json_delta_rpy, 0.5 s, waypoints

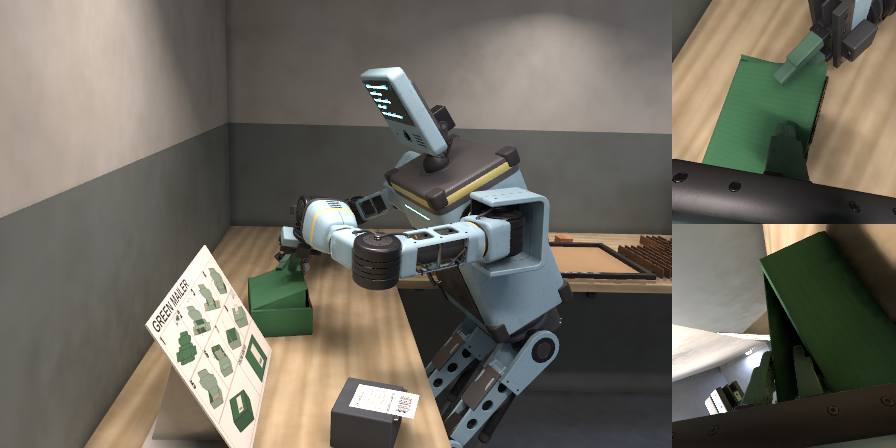R 512 -145 97, 56 80 -21, -28 -6 -96, 22. L 495 -64 142, 17 -47 -86, -98 -3 -18, 0. Base. Camera 734 1325 631, -24 -94 -25, -97 24 3

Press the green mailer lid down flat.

{"right": {"position": {"x": -11.6, "y": -32.9, "z": 7.7}, "rotation": {"roll": 0.1, "pitch": -0.2, "yaw": 0.0}}, "left": {"position": {"x": 0.6, "y": 0.2, "z": -9.0}, "rotation": {"roll": -0.1, "pitch": -0.3, "yaw": 0.2}}, "base": {"forward": 0.1, "left": 0.0, "turn_left": 0.0}}
